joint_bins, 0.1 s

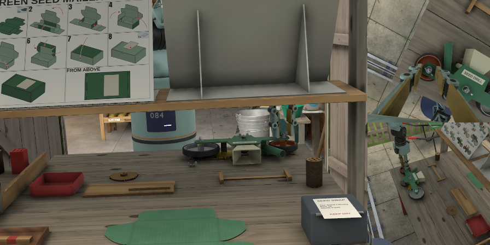R joints -40 44 114 0 22 -160, 572 451 938, 0 0 -100, 34 -94 0, 41. Torso joints 231. Camera 2398 171 1363, -98 -3 -21, -2 100 -5

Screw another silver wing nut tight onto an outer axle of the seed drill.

128 128 127 128 128 124 59 128
